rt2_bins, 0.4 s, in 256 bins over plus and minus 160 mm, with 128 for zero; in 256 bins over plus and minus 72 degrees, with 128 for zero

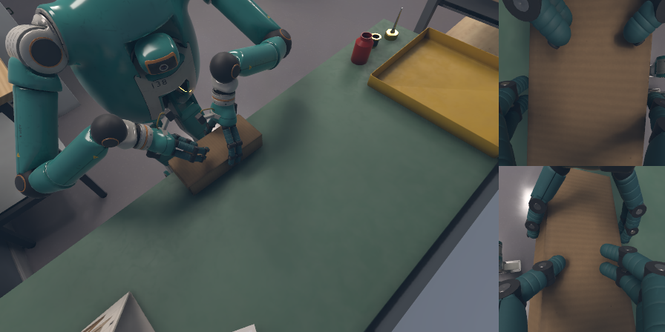R 367 -102 78, 29 64 -71, 95 -11 29, 37, tips 0 -27 145, 12 28 147, -12 27 147. L 391 -42 39, 14 -36 -92, -98 11 -19, 126, tips 0 80 143, 12 -64 147, -12 -64 147. Base. Camera 812 -307 716, -40 35 -85, 72 69 -6

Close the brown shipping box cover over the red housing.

0 128 128 131 128 128 127 152 128 126 129 128 128 128 128 128 128 121 129 129 128 128 128 31 128 125 130 128 127 129 128 127 129 128 128 128
